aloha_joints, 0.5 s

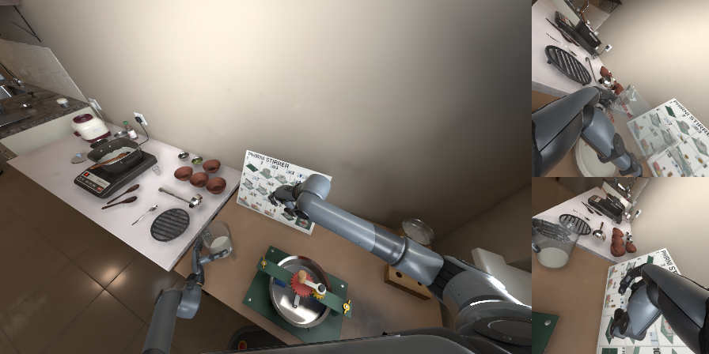R joints 21 45 -44 113 37 -56 16, 529 -97 208, 0 1 -100, 77 64 1, 15, tips 17 25 107, 26 69 109, 6 44 75, -13 40 67. L joints -20 0 8 79 138 -37 -52, 465 180 82, 68 -73 -4, -73 -68 1, 96, tips 17 15 121, 30 -113 119, 6 -110 124, -18 -105 122. Torso joints 808. Base. Head -4 46. Camera 130 -6 804, 69 -5 -72, -7 -100 0
[-0.348, -0.008, 0.139, 1.375, 2.410, -0.641, -0.916, 1.00, 0.017, 0.015, 0.121, 0.030, -0.113, 0.119, 0.006, -0.110, 0.124, -0.018, -0.105, 0.122, 0.363, 0.782, -0.777, 1.979, 0.638, -0.986, 0.286, 0.16, 0.017, 0.025, 0.107, 0.026, 0.069, 0.109, 0.006, 0.044, 0.075, -0.013, 0.040, 0.067, 0.808, 0.000, 0.000, 0.000, -0.072, 0.802]

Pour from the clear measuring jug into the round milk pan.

[-0.350, -0.006, 0.139, 1.373, 2.410, -0.640, -0.912, 0.99, 0.016, -0.006, 0.125, 0.033, -0.099, 0.123, 0.005, -0.095, 0.126, -0.020, -0.098, 0.124, 0.364, 0.781, -0.777, 1.978, 0.639, -0.986, 0.286, 0.16, 0.017, 0.024, 0.107, 0.025, 0.069, 0.109, 0.006, 0.044, 0.075, -0.013, 0.040, 0.067, 0.808, 0.000, 0.000, 0.000, -0.073, 0.802]
